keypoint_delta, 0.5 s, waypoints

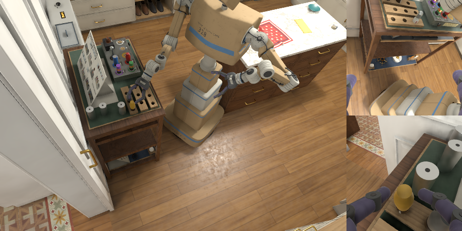R -147 1218 857, -48 62 -62, -79 0 61, 37, tips 0 -27 146, 0 26 146. L 336 1076 893, -70 67 24, -13 -44 89, 126, tips 0 75 146, 0 -74 147. Base. Camera 2224, 7 85 52, 100 -8 0

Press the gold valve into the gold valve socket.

R495517492488500508511500491t500509500i500493500 L501500500499500500499500500 B500500500
